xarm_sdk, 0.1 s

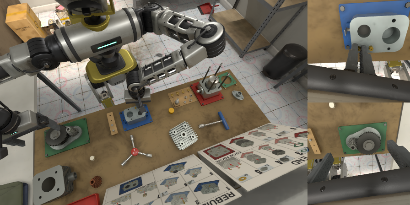R 283 -349 225, 0 0 -100, 0 -100 0, 110. L 274 35 76, 0 0 -100, -40 -92 0, 6. Base. Camera 590 -49 736, -40 21 -89, 47 88 -1
right.set_servo_cartesian([283.0, -349.0, 225.0, -180.0, 0.0, 0.1])
right.set_gripper_position(850)
left.set_servo_cartesian([273.8, 34.8, 76.4, -179.8, 0.1, -23.6])
left.set_gripper_position(47)
base.move(0.0, 0.0, 0.0)

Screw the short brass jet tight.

right.set_servo_cartesian([282.9, -349.1, 224.9, -180.0, 0.0, 0.1])
left.set_servo_cartesian([273.8, 34.3, 76.4, -179.8, 0.1, -34.3])
left.set_gripper_position(0)
